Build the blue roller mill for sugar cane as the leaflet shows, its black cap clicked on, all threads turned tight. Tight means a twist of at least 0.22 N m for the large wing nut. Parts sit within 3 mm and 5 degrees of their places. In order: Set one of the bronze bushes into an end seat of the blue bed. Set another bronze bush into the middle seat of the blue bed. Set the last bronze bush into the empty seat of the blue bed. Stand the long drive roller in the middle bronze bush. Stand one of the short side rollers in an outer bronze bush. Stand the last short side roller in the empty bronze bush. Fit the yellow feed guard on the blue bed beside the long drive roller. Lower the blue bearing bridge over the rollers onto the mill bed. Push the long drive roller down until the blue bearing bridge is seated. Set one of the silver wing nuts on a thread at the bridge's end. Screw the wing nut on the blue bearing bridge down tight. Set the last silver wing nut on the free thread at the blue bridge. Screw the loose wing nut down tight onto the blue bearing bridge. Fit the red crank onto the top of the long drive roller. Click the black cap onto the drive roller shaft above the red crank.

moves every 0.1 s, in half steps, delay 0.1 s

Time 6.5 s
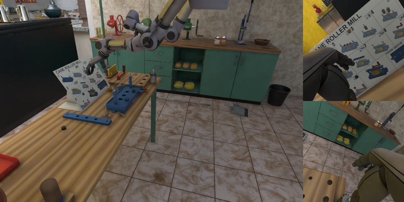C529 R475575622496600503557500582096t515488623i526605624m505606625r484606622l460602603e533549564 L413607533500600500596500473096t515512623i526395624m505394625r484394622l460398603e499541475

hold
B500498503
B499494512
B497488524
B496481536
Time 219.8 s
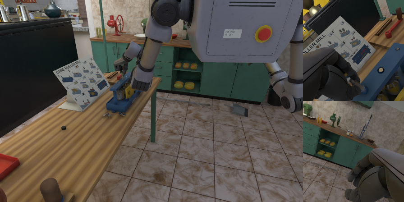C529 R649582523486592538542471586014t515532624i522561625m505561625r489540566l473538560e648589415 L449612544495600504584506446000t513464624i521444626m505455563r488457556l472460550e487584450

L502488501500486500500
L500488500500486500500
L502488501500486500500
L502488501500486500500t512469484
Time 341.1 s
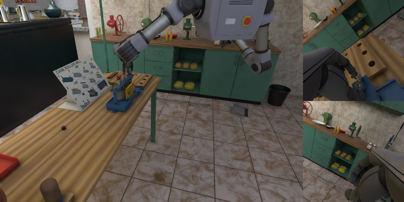C529 R644582636476592533518471594014t515532624i522561625m505561625r489540566l473538560e671589530 L457620578501600503466503406013t517474625i522434626m505457574r489460566l473462559e470556478

L506502499500540500500
L506502499500530500500t496497499i500503499
L507502497498520499500t495497499
L507502497499516497500t494496499i500504499
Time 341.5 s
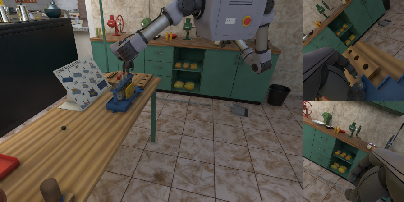C529 R644582636476592533518471594014t515532624i522561625m505561625r489540566l473538560e671589530 L457620578501600503451503413014t518474625i522433626m505457574r489460566l473462559e470557482

L507502497499516497500t493496499
L507502497498516499500t496495499
L507502497498516499500t497491498i499508498m500500497r500499498l500500498
L507502497498516499500t498490498r500500497
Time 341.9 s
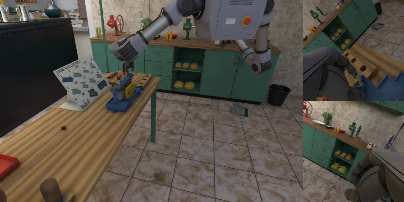C529 R644582636476592533518471594014t515532624i522561625m505561625r489540566l473538560e671589530 L457620579502600503443503418013t518473625i522433626m505457574r489460565l473462559e470558485

L507502497498516499500m500500497l500500497
L507502497498516499500m500500497r500500497
L503502499500500500500t496491498m500500497r500500497l500500498
Lm500500497l500500498
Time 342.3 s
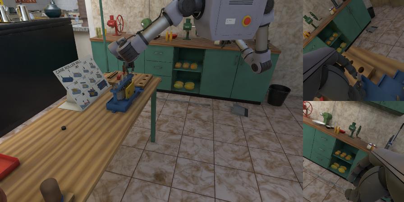C529 R644582636476592533518471594014t515532624i522561625m505561625r489540566l473538560e671589530 L457620579502600502438503421013t520473625i522434626m505457569r489460561l473462556e470559487

Lm500500497r500500497l500500498
hold
Lm500500497r500499498l500499498
Lm500499498
L504500498500492500500t496493498i500505499m500499500r500499500l500499500
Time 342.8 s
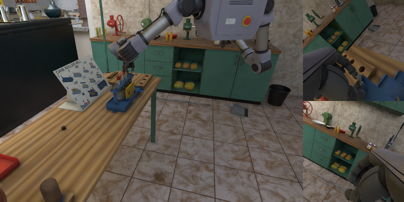C529 R644582636476592533518471594014t515532624i522561625m505561625r489540566l473538560e671589530 L457620579502600503440503420013t520473625i522434626m505456566r488459558l473462553e470559486

L502500497500478500500t496499499i500501500m500500505r500500504l500501503
L502502497498472499500t495503499i500496500m500500506r500501506l500501505
L501500498499472497500t497505500i501496500m500500506r500501506l500501505
L501500498501480498500t497506500i500495500m500500505r500501505l500500504
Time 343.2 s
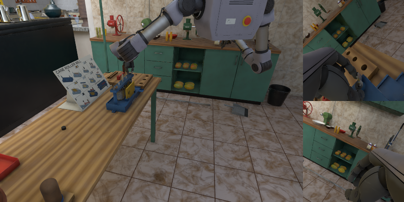C529 R644582636476592533518471594014t515532624i522561625m505561625r489540566l473538560e672589530 L457620578502600502453503412015t516474624i522432626m505456570r489460563l473463557e470557481

Li500497500
L500500500t500501500i500499500
hold
Li500501500
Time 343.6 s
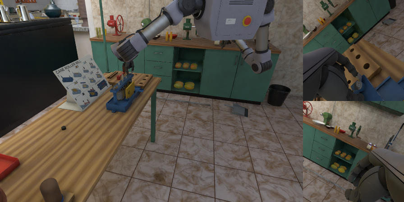C529 R644582636476592533518471594014t515532624i522561625m505561625r489540566l473538560e671589530 L458620578502600503458504409021t515479624i523429626m505456574r489460566l473462560e469556480

Rt500498501i500503501m500501500
Rt499487503i501516504m500510502r500498508l500499502
Rt500471502i503532502m500525503r500505532l501498520
Rt500463499i503536499m500538501r498535553l498515542
Rt501467496i503527496r495564546l490550545
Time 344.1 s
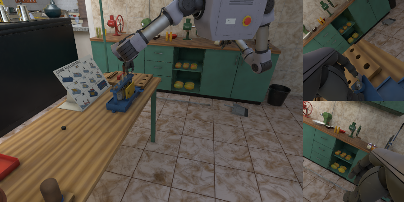C529 R644582636476592533518471594051t515514627i524584629m505577628r489539586l474535571e671589530 L458620578502600503458504409020t515478624i523430626m505456574r489460566l473462560e469556480

Ri502515496m500519498r495560524l487563525
Rm500511498r497531504l490547504
Rm500507498r499513498l496520495
Rl498508496
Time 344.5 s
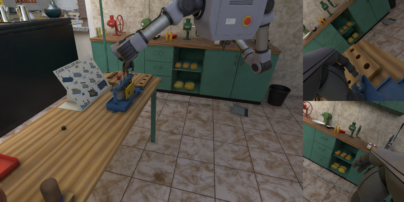C529 R644582636476592533518471594096t515488623i526605624m505605626r484601623l461597606e671589530 L458620578502600503458504409020t515478624i523430626m505456574r489460566l473462560e469556480

hold
hold
hold
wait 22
R525506497t500509501i499492501m500496500r500496500l501497502 L500500500500498500500
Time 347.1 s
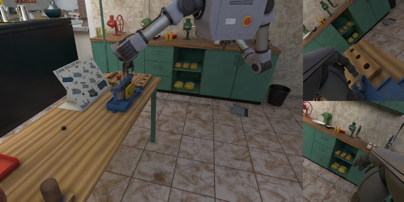C529 R644582636476592533518471594096t515488623i526605624m505607625r484606622l461601604e671589530 L458620578502600503458504409020t515478624i523430626m505456574r489460566l473462560e469556480

R551512494t500513501i499488501m500493500r501493500l501494503 L500496500
R572514491t500514501i499486501m500490500r501490500l502492504 L504480500
R572514491t500512500i499488500m500489500r501489500l502491504 L506460502500498500500
R556514493t500511500i499489500m500489500r501489500l502491503 L506452506501490498500
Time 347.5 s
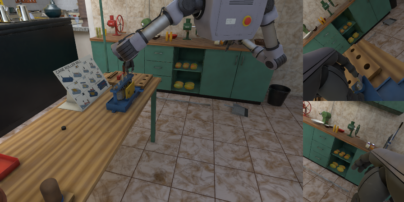C529 R655585634477592533518471594080t515501624i525592625m505598625r485598622l462594607e705569526 L458617578502600503459504409020t515478624i523430626m505456574r489460566l473462560e467552479

R546510494500502500500t500512500i499489500m500489500r501489500l502490502 L515460507503482495500
R533506497t500512500i499489500m500489500r501489500l502490500 L520466510505478492500
R514504500500498500500t500512500i499489500m500488500r501489500l502490500e558384544 L526468514506472490500
R503502499t500509500i500495500m500488500r501489500l502490500e524442525 L530466516506468490500
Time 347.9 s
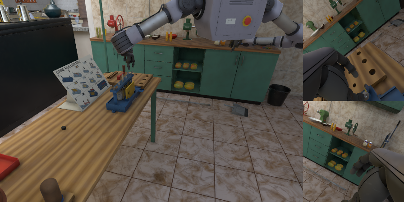C529 R664587633477592533518471594049t515516624i523577625m505583625r486582622l465579609e725540533 L462608581506600507475508404020t515478624i523430626m505456574r489460566l473462560e463544476

R498500499t500502500i500496500m500489500r501490500l501496500e506484506 L533466516507466488500
Rt500501500i500497500m500495500r500495500l501496500 L531466515509466489500
Rt499498500i500500501m500499500r500496500 L534466517509464489500
Rt500506500i500497500m500500499e500500500 L534466517509466489500
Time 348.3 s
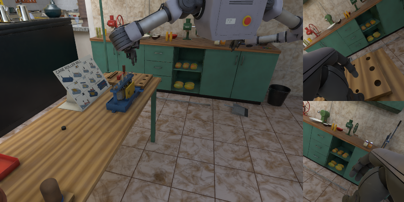C529 R664587633477592532517471594038t515520624i523572625m505573625r487573622l466573610e725538534 L469600584510598514500514401020t515478624i523430626m505456574r489460566l473462560e464543473

Rt500499500i500499500m500499500r500499500 L533468516509466489500
Rt500500501m500500501 L533468516510464492500
Rt500508499i500495499m500497500 L533466516511464493500
Rt500501500i500501500m500499500 L533466516511466493500
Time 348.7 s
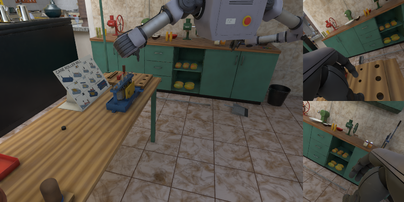C529 R664587633477592532518471594037t515520625i523571625m505573625r487572622l467573610e725538534 L475594588512597523522520405020t515478624i523430626m505456574r489460566l473462560e473556471

Rt500501500i500501500m500498500 L531466518511466493500
L533468516512466496500
L533468516512466496500
L529470514510468495500
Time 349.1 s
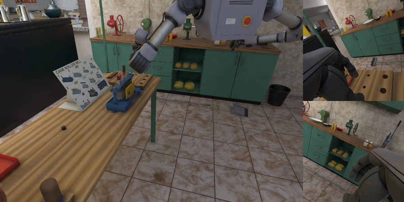C529 R664587633477592533518471594034t515523624i523571625m505571625r487572622l467573610e725538534 L481587591509594534546526415020t515478624i523430626m505456574r489460566l473462560e494578478

L523474512508474495500
L518482509507480497500
L510492504503490499500
hold
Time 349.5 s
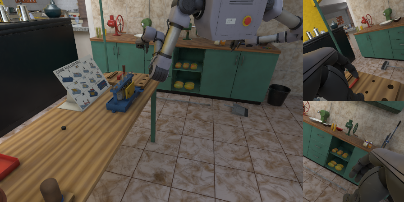C529 R664587633477592533518471594034t515523625i523571625m505571625r487572622l467573610e725538534 L486582594506591540561529426020t515478624i523430626m505456574r489460566l473462560e513588488

hold
L499500502
hold
B500500503
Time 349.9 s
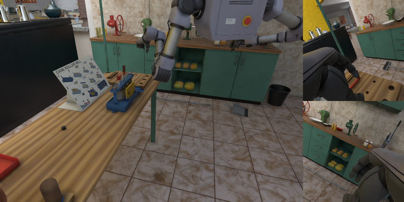C529 R664587633477592532518471594034t515523625i523571625m505571625r487572622l467573610e725538534 L486582594505592540561529426020t515478624i523430626m505456574r489460566l473462560e513588488

B501501509
B501502517
B501503524
B502503531
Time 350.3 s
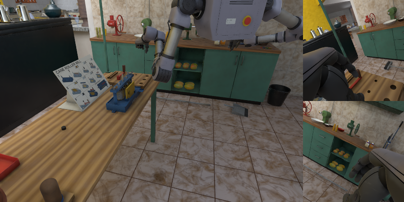C529 R659587636476592532514471595034t515523625i523571625m505571625r487572622l467573610e723538539 L483582591504592540563529428020t515478624i523430626m505456574r489460566l473462560e513588485

B502504537
B503504544
B503505550
B503506556
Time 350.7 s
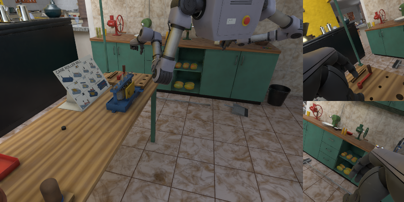C529 R642587642472592529504471596034t515523625i523571625m505571625r487572622l467573610e716538556 L472582578499592540571529436020t515478624i523430626m505456574r489460566l473462560e514588476

B503506561
B504507566
B504507570
B504508573
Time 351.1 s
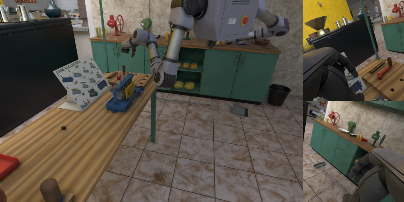C529 R613587650468592523486471595034t515523625i523571625m505571625r487572622l467573610e701538579 L458582555492591540581529450020t515478624i523430626m505456574r489460566l473462560e518588462

B504508577
B505508581
B505508585
B505509585
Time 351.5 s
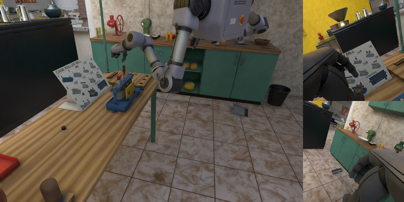C529 R576587651463592515465471589034t515523625i523571625m505571625r487572622l467573610e677538602 L446582524483591537591529469020t515478624i523430626m505456574r489460566l473462560e526588446

B504509588
B504509587
B505509589
B505509587
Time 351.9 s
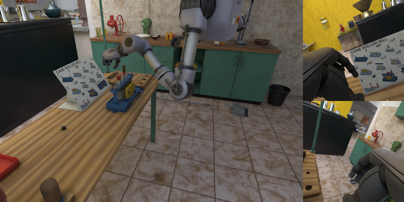C529 R535587642461592505444471577034t515523625i523571625m505571625r487572622l467573610e645538621 L442582486475591531596529493020t515478624i523430626m505456574r489460566l473462560e539588431

B505509586
B505509586
B505509585
B504509580
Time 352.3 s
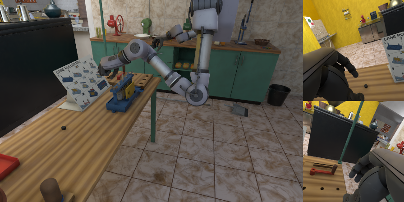C529 R498587624461592495426471561034t515523625i523571625m505571625r487572622l467573610e610538631 L446582450468591524594529517020t515478624i523430626m505456574r489460566l473462560e554588421

B504508577
B504507574
B504507573
B504507567
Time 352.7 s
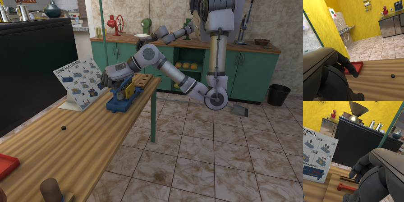C529 R470587601463592487414471543034t515523625i523571625m505571625r487572622l467573610e579538632 L459582419463591516588529538020t515478624i523430626m505456574r489460566l473462560e570588415

B503507561
B503506555
B503505549
B503504544
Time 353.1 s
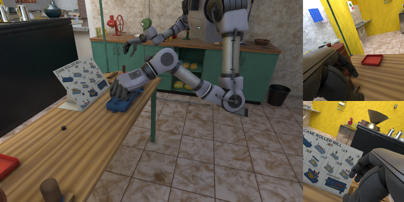C529 R451587576466592480408471526034t515523625i523571625m505571625r487572622l467573610e556538628 L474582395461591509579529554020t515478624i523430626m505456574r489460566l473462560e582588413

L500500500 B502504538
B502503531
B501503525
B501502518
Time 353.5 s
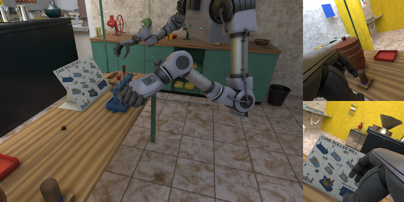C529 R444587563468592477406471518034t515523625i523571625m505571625r487572622l467573610e542538625 L483582386460592505574529561020t515478624i523430626m505456574r489460566l473462560e590588412

B501501510
hold
hold
hold
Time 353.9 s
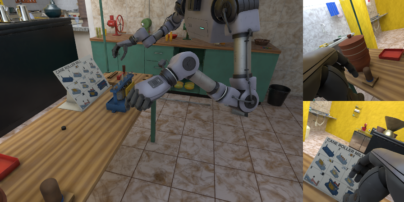C529 R442587560468592476405471515034t515523625i523571625m505571625r487572622l467573610e540538624 L485582383460592504573529563020t515478624i523430626m505456574r489460566l473462560e591588412

hold
hold
R475506517501502498500
R451514536503502495500
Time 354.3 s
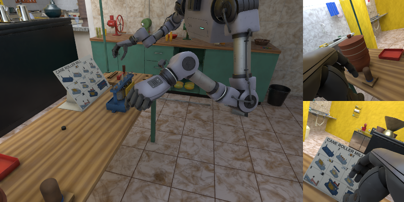C529 R442587560468592476405471515034t515523625i523571625m505571625r487572622l467573610e541541623 L485582383460592504573529562020t515478624i523430626m505456574r489460566l473462560e591588412

R436524549504502493500
R431530568505504492500
R440538580505506492500
R455542590506506490500
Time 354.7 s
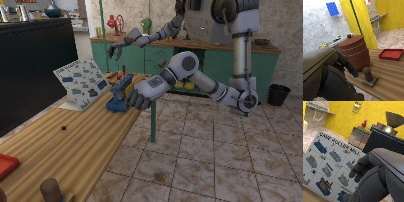C529 R429592572473594479404476517034t515523625i523571625m505571625r487572622l467573610e537549618 L485582383460592504572529563020t515478624i523430626m505456574r489460566l473462560e591588413

R477546597507504488500
R493546597507506488500
R506548599507506488500
R512548597506506490500
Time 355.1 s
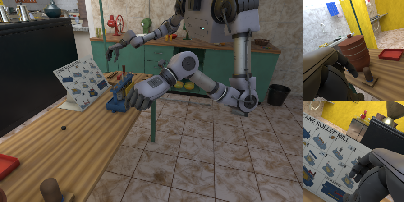C529 R425602592480597484403483519034t515523625i523571625m505571625r487572622l467573610e534541622 L485582383460592504573529562020t515478624i523430626m505456574r489460566l473462560e591588412

R513548598506506490500
R512548597506504490500
R512548597506504490500
R512546597506504490500
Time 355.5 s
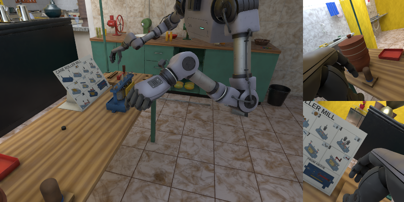C529 R428612612487599489403490521034t515523625i523571625m505571625r487572622l467573610e534539623 L485582383460592504573529562020t515478624i523430626m505456574r489460566l473462560e591588412

R509546598506506490500
R508546600505506489500
R508544595504504490500
R508540588505504492500
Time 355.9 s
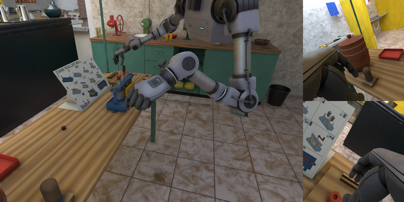C529 R430623635495600492403497525034t515523625i523571625m505571625r487572622l467573610e532546619 L485582383460592504573529562020t515478624i523430626m505456574r489460566l473462560e591588412

R506532570506502494500
R503524547503502495500
R501512524
hold
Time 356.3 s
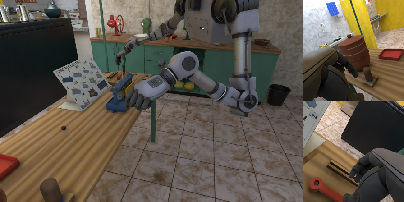C529 R431628646498600494404500527034t515523625i523571625m505571625r487572622l467573610e527550615 L485582383460592504573529563020t515478624i523430626m505456574r489460566l473462560e591588413

R500500500503500499500
R500500500
R500500500
R500504500
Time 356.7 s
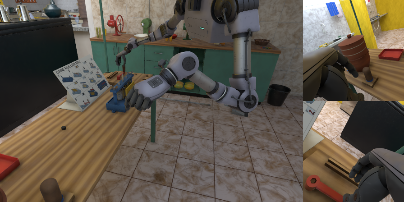C529 R431628646499600495404500527034t515523625i523571625m505571625r487572622l467573610e527551615 L485582383460592504573529562020t515478624i523430626m505456574r489460566l473462560e591588412

R500522493
R500542486
R501556479
R500558481
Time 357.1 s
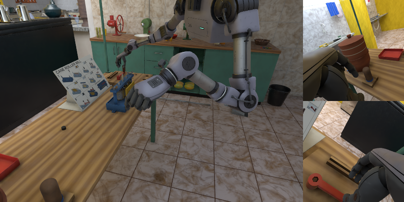C529 R431634644499600495404500527034t515523625i523571625m505571625r487572622l467573610e525557610 L485582383460592504573529563020t515478624i523430626m505456574r489460566l473462560e591588413

R500552486
R498546492
R499538497
R499532497
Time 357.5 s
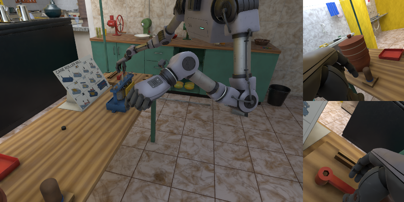C529 R431644642499600495404500527034t515523625i523571625m505571625r487572622l467573610e521563603 L485582383460592504572529563020t515478624i523430626m505456574r489460566l473462560e591588413

R501520498
hold
hold
Rt500502500i500499500m500498500r500498500l500499500
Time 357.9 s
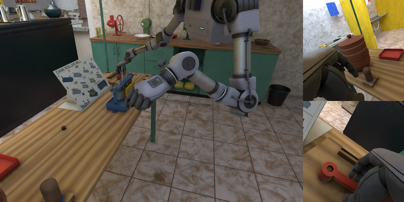C529 R431648641498600495404500527034t515523625i523571625m505571625r487572622l467573610e519564601 L485582383460592504573529562020t515478624i523430626m505456574r489460566l473462560e591588412

Rt500505500i500496500m500495500r500495500l501496500
Rt500505500m500495500
Rt500505500i500496500m500495500r500495500l501496500
Rt500505500i500496500m500495500r500495500l501495500
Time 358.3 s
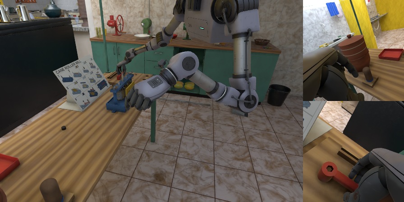C529 R431648641498600495404500527026t515527625i522568625m505566625r487568622l467569610e519564601 L485582383460592504573529562020t515478624i523430626m505456574r489460566l473462560e591588412

Rt500505500i500496500m500495500r500495500l501495500
Rt500504500i500496500m500494500r500495500l501494500
Rt500505500i500495500m500494500r500495500l501494500
Rt500500499i500495500m500499499r500495500l501494500
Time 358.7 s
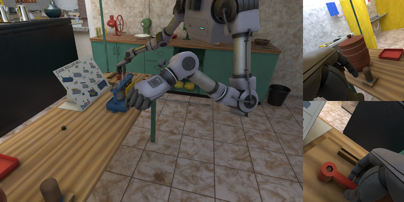C529 R431648641498600495404500527017t515531625i522563625m505561626r488562622l469563610e519564601 L485582383460592504573529562020t515478624i523430626m505456574r489460566l473462560e591588412

Rt500500499i500495500r500495500l501494500
R500500500t500509497i500497499m500496498r500495500
Rt502523493i499492497m500492498r500497500
Rt503535486i499487494m500490497r500496499
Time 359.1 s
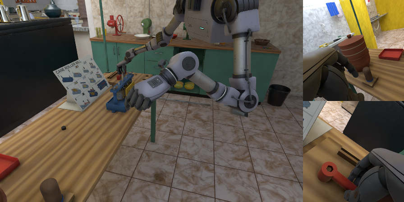C529 R431648641499600495404500527015t515530624i522560625m505559625r488557622l470557610e519564601 L485582383460592504573529562020t515478624i523430626m505456574r489460566l473462560e591588412

Rt504536484i499485494m500490496r500495498
Rr500494497
hold
Rm500489495
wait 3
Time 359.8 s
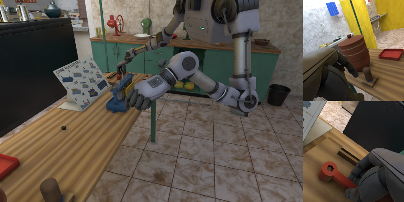C529 R431648641499600495404500526012t515533624i522560625m505559625r488558622l470556610e519564601 L485582383460592504573529562020t515478624i523430626m505456574r489460566l473462560e591588412

hold
R498500503
hold
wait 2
R499474502
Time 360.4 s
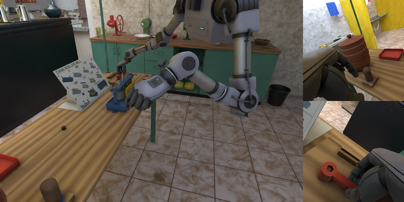C529 R431648641499600495404500526012t515533624i522560625m505559625r488558622l470556610e519564601 L485582383460592504573529562020t515478624i523430626m505456574r489460566l473462560e591588412

R499448502
R496428495
R495422478
R502430449501502498500
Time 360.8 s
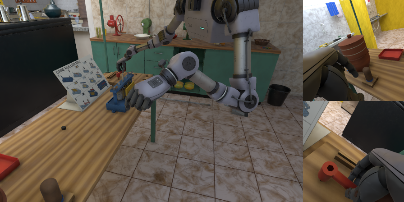C529 R431637641499600495404500527012t515533624i522561625m505559625r488558622l470556610e527558610 L485582383460592504573529562020t515478624i523430626m505456574r489460566l473462560e591588412

R511440422t505533485
R517446406500500500500
R517448406
R516448408500500500500
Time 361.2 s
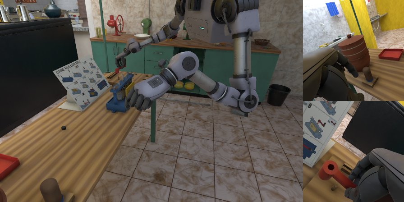C529 R433625625499600496404500527012t516533624i522561625m505559625r488557622l470556610e536548618 L485582383460592504573529562020t515478624i523430626m505456574r489460566l473462560e591588412

R517446406
R517446406501500498500
R516446408
R516446408
